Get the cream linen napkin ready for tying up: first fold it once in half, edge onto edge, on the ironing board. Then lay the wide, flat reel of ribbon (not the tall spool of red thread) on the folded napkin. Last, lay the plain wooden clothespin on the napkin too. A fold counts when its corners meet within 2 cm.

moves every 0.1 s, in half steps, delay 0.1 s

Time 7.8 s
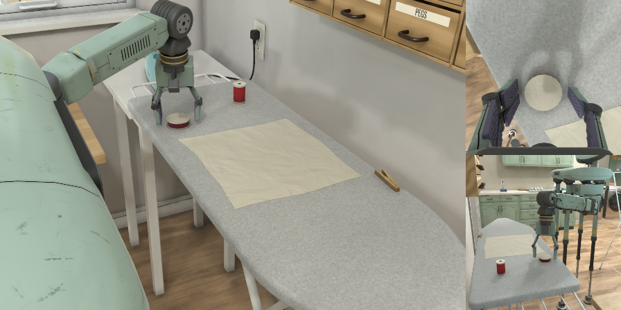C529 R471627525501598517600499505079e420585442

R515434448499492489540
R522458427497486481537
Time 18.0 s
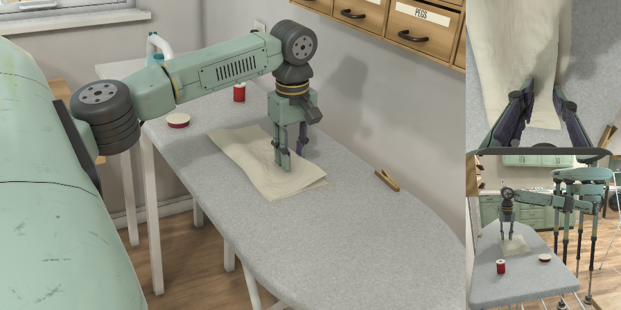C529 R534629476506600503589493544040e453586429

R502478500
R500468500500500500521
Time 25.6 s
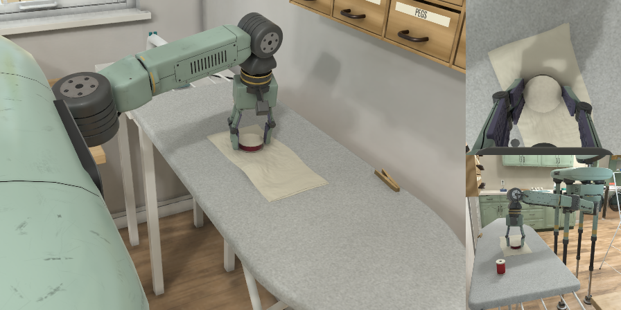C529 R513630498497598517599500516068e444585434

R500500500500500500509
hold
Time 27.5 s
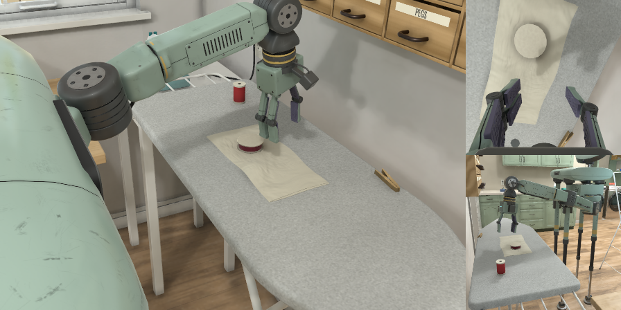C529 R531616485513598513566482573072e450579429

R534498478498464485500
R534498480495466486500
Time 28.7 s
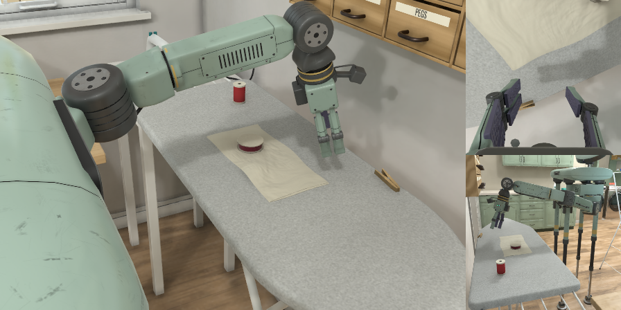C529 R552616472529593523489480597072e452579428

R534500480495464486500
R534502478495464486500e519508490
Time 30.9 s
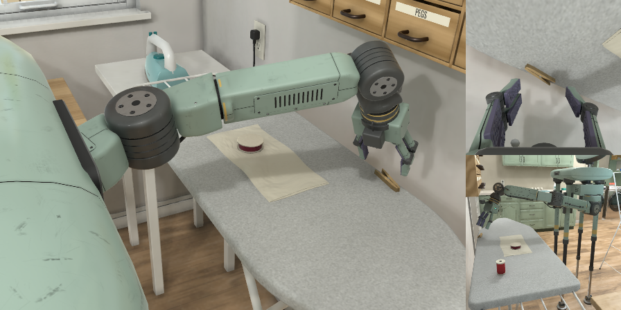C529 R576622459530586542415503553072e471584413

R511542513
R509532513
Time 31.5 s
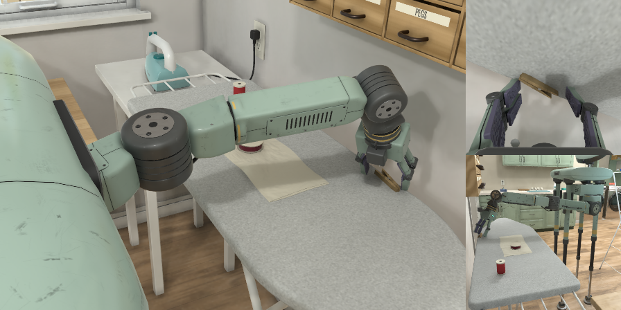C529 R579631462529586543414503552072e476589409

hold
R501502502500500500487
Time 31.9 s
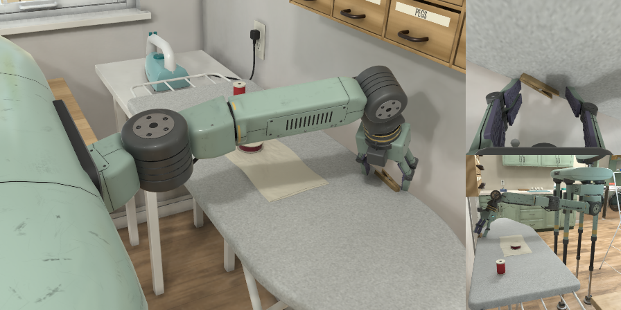C529 R579631462530586542415504552067e476589409

hold
hold
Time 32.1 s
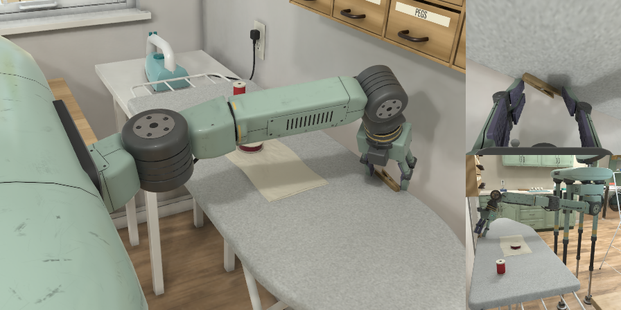C529 R580631462530586542415505552060e476589409

hold
R496504507501498502486
hold
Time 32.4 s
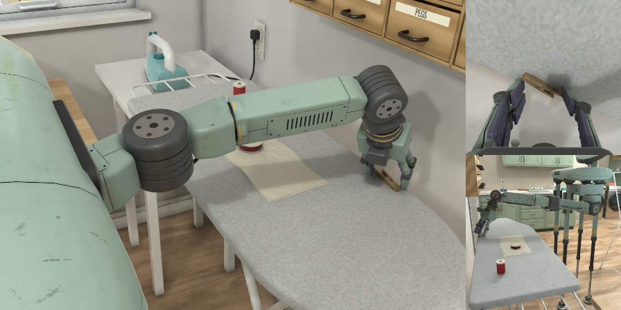C529 R580631462530586542415505552060e476589409

R497502505
hold
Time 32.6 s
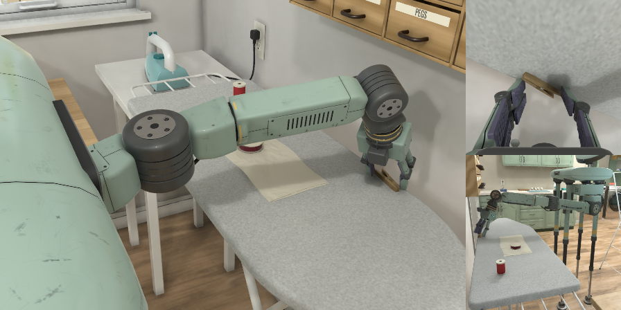C529 R580630462530586542414504552051e476589409

R497504503502500500486
R497502503
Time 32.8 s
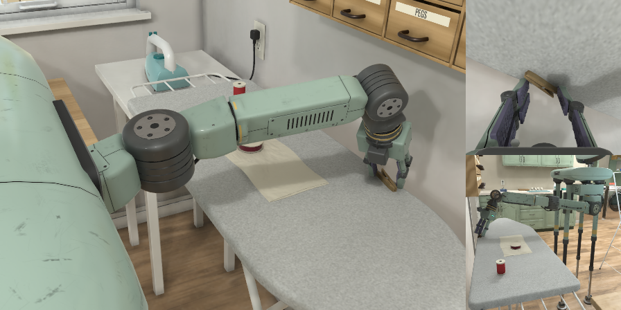C529 R580630462530586542414504551045e476589409

hold
hold
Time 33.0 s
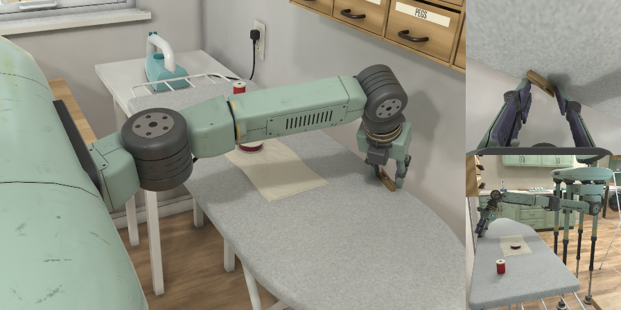C529 R579630462530585543414504552033e475589410

R500504502500500502490
R500504502500500502487
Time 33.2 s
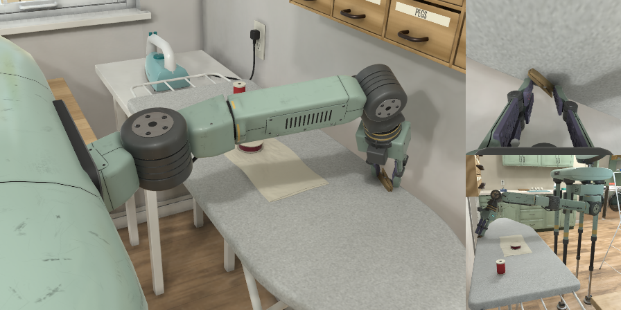C529 R579630463530585543414504552032e476589409

hold
hold
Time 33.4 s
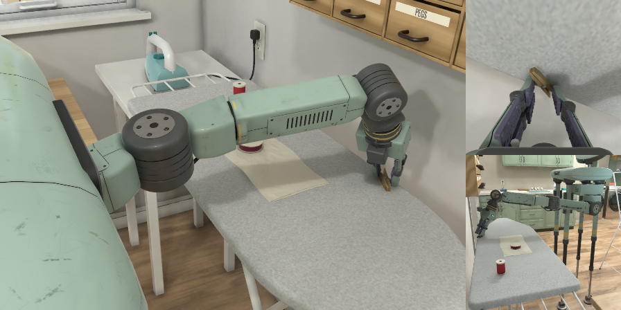C529 R579630463529586543414504551021e476589409

hold
R500502500500500500480
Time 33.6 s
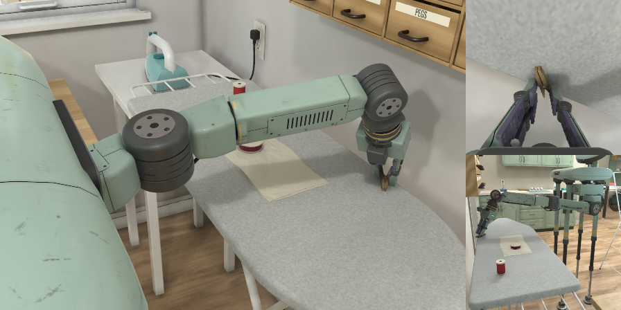C529 R579630463529586542414504551020e476589409

hold
hold
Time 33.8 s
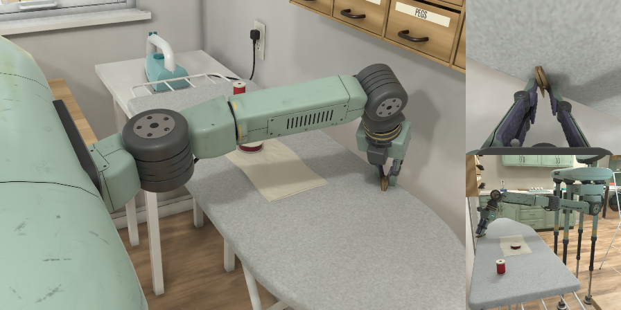C529 R579630463530586542414504551015e476589409

hold
hold
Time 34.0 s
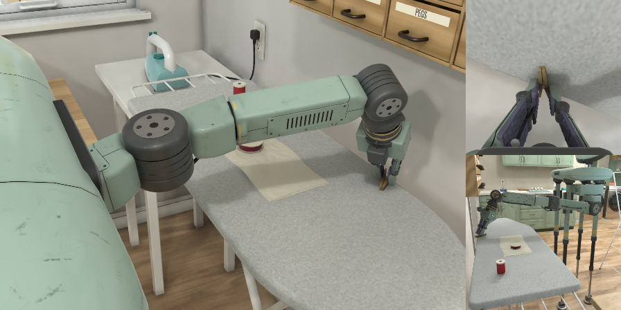C529 R579630463530586542414504551015e476589409

hold
hold
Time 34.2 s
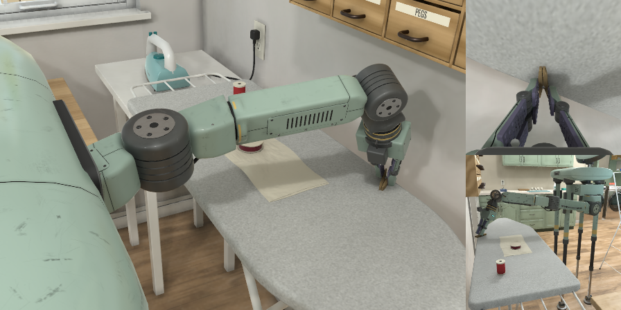C529 R579630463530586542414504551014e476589409

hold
hold
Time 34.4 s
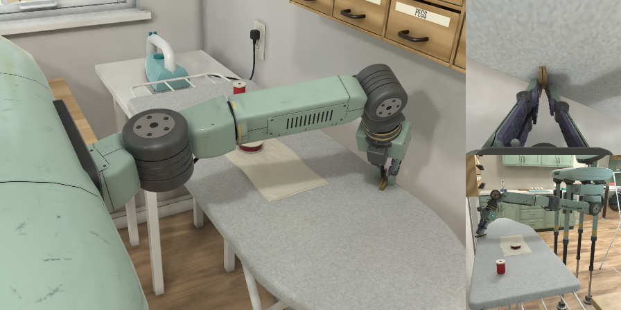C529 R579630463530586542414504551014e476589409

hold
R497498497
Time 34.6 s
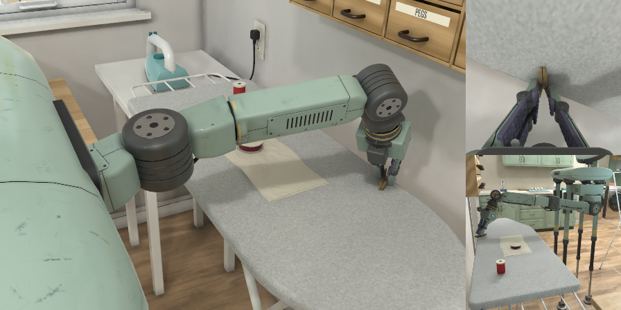C529 R579630463530586542414504552014e476589409

R494488492
R491472487
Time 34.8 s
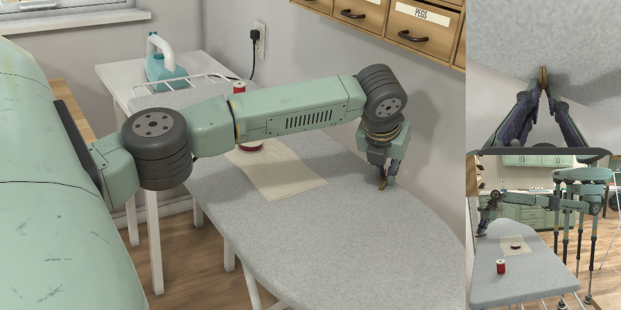C529 R579629462529586543414504551014e475588410

R487456478
R486460480
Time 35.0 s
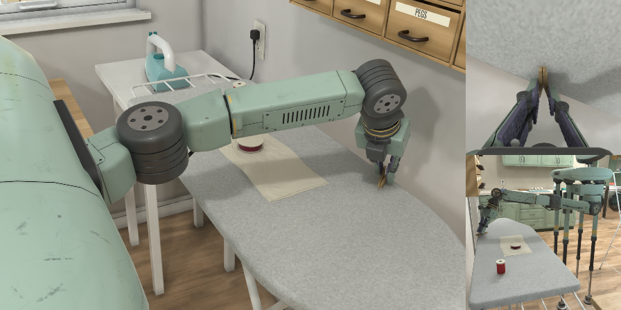C529 R577625460530585543414504552014e472586412

R492478490
hold
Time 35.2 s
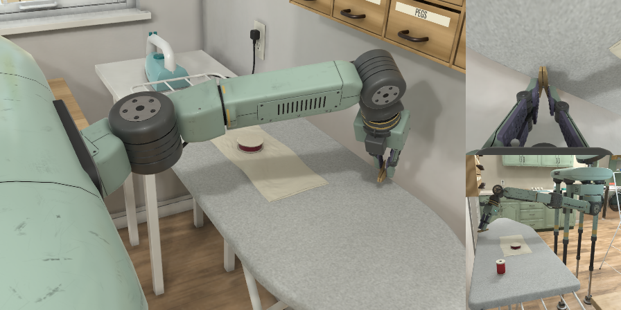C529 R576622459530586543414504552014e471584413

hold
hold
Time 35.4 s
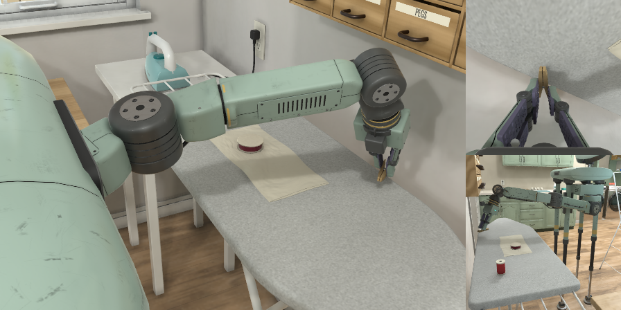C529 R577623459529586542414504552014e471584413

R480492505
R460484513
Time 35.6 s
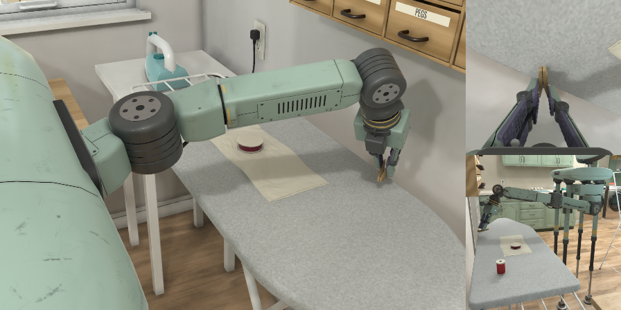C529 R575622459529586543414504551014e470583414

R428480525
R410486529
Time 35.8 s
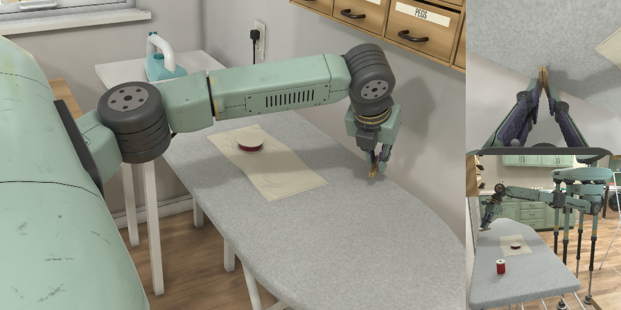C529 R569620461530585543414504552014e462581421

R392492537
R390498534
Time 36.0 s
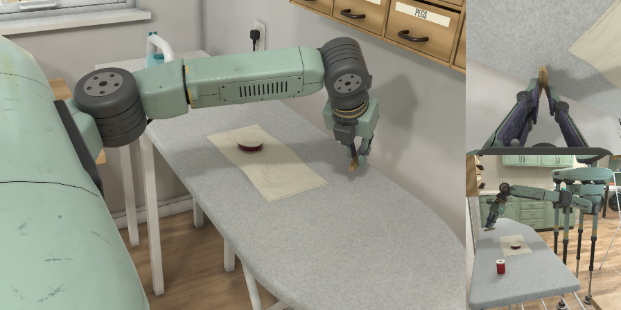C529 R558619465530585543414504552014e451579429

R387500538
R390500534
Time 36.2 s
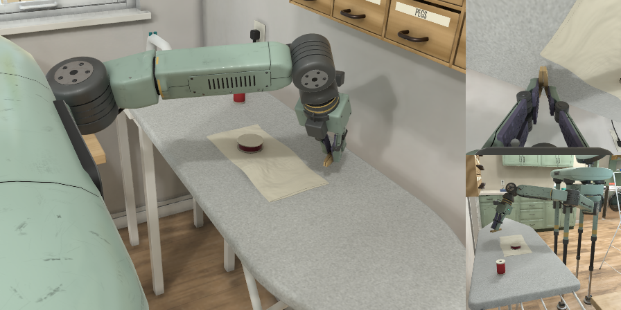C529 R547619468530585543414504552014e439577434

R390508536
R397518534
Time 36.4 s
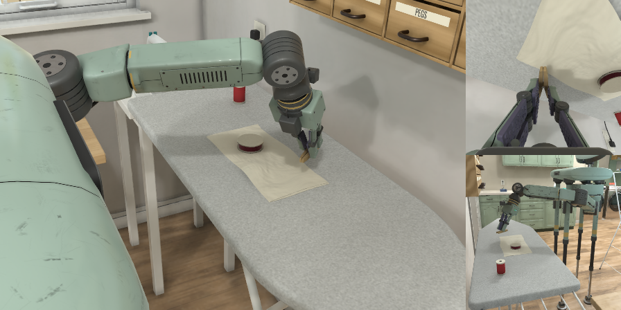C529 R535619472530585543414504552014e427576438

R428534525
R460544513
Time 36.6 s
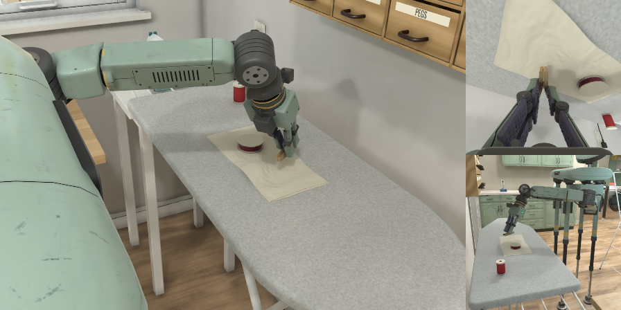C529 R526622475530585543414504552014e419577440

R484542504
R495532503500500500510
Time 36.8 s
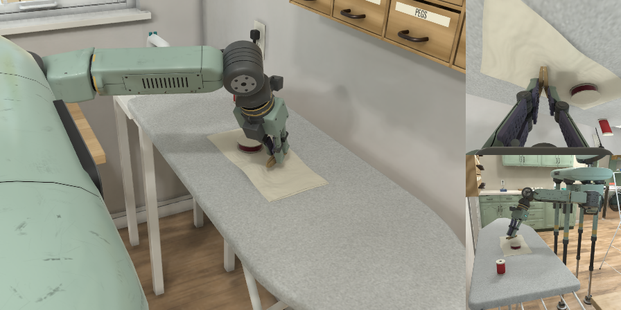C529 R524627475530586543414504552014e416579441

R498518501500500500509
hold
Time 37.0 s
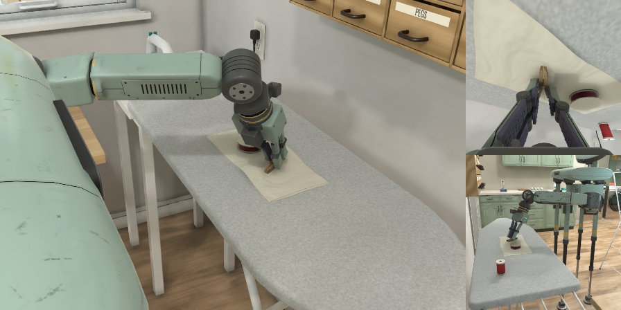C529 R524629476530586543414504551020e416580441

hold
R500500500500500500507
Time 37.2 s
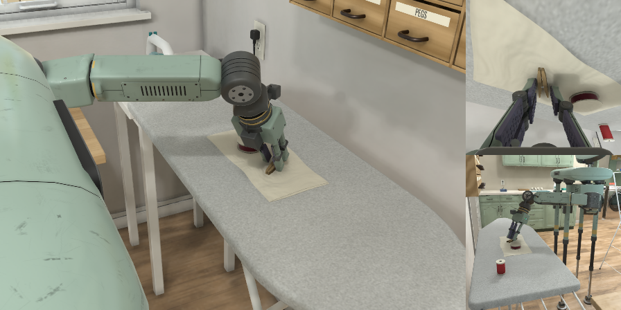C529 R524629476530586543414504552023e416580441

hold
hold
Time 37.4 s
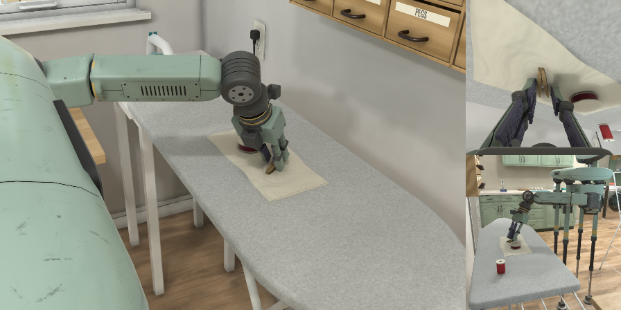C529 R524630476530586543414504552030e416580441

hold
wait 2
R496484493
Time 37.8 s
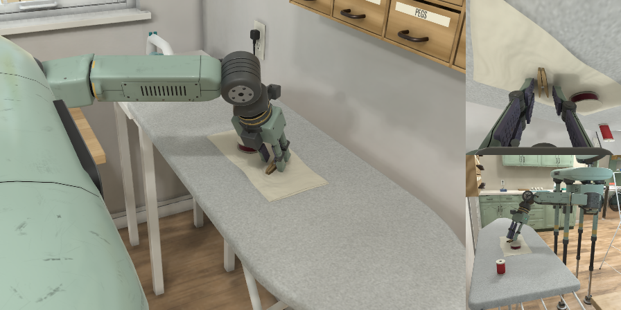C529 R524630476530586543414504552030e416580441

R489468485
R481452477
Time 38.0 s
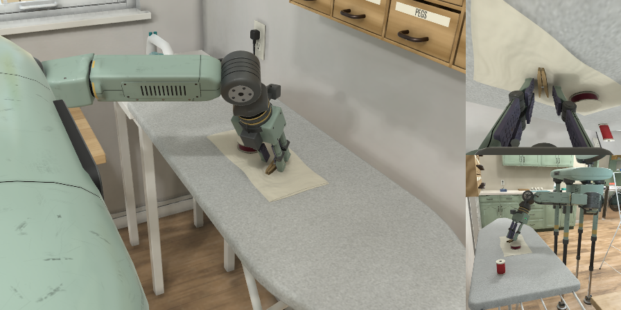C529 R524627475530585543414504552030e415578441

R472444470500500502540
R457434465500500502540e461470492
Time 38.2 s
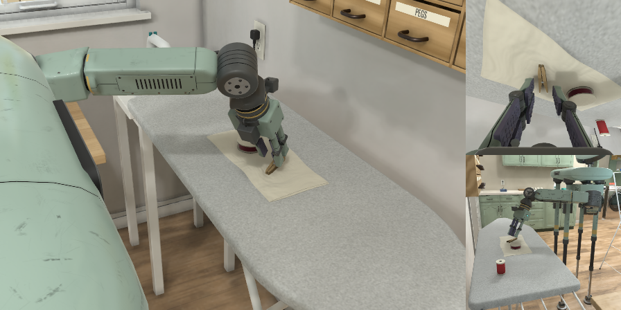C529 R521622472530585543414504552030e412575440

R445434464500500500540e452494500
R440440468500500500540e449496499
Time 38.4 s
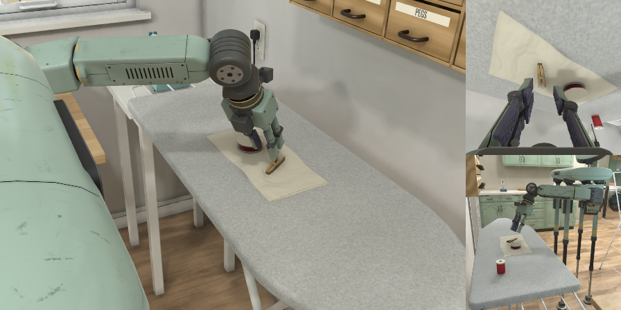C529 R516615468529585543414503552039e407573440

R443450473500500500540e450490496
R456460479500500502533
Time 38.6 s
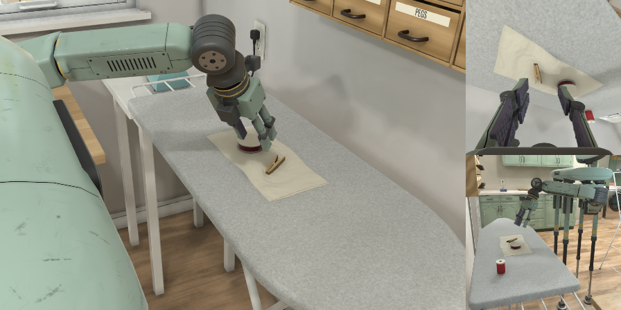C529 R510609465530585543415504552056e402572439

R469472484
R485488494
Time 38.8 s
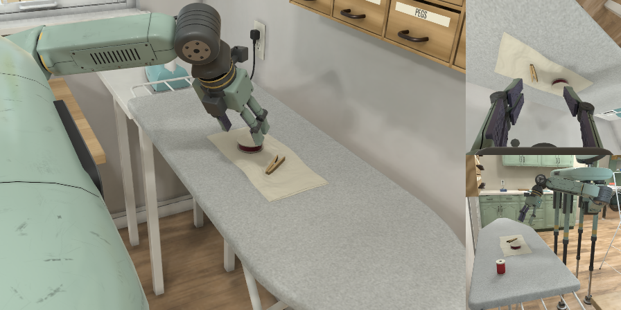C529 R506605463530585543415503552074e399571439

hold
R500500500
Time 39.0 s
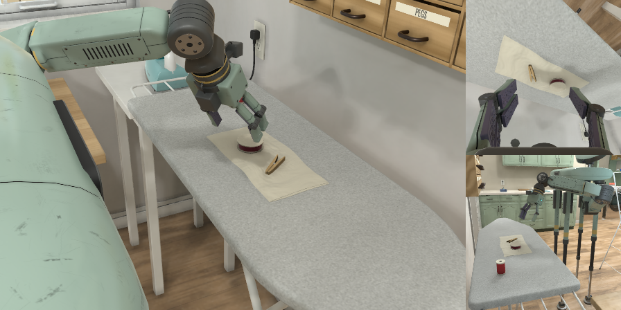C529 R505604462529586543415503552085e398571439

hold
hold
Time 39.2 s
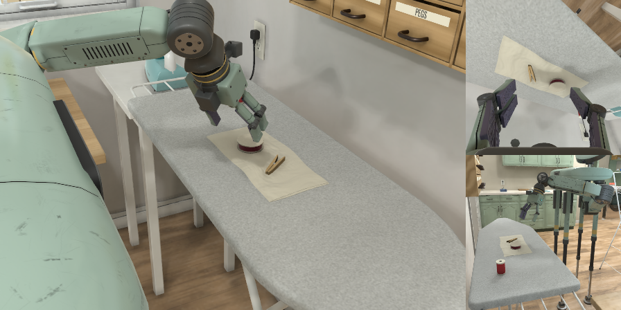C529 R505604462529586543415503552085e399571439

hold
hold
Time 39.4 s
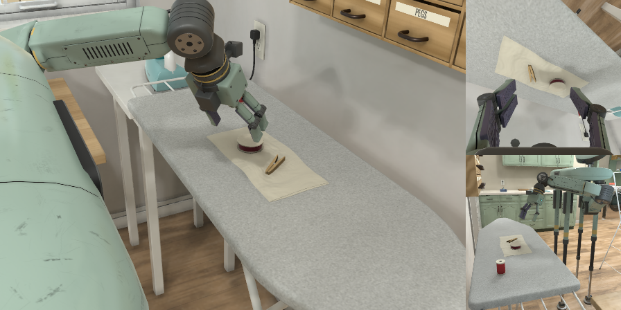C529 R505604462529586543414503552085e399571439

hold
hold
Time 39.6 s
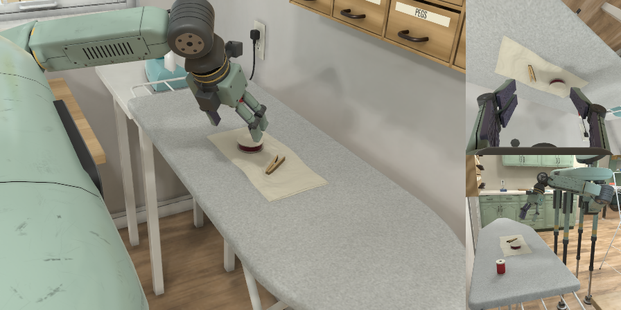C529 R505604462529586543414503552085e399571439

hold
hold
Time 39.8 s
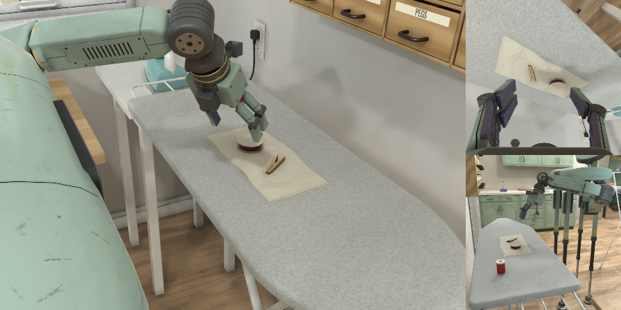C529 R505604462529586543414503552085e399571439

done
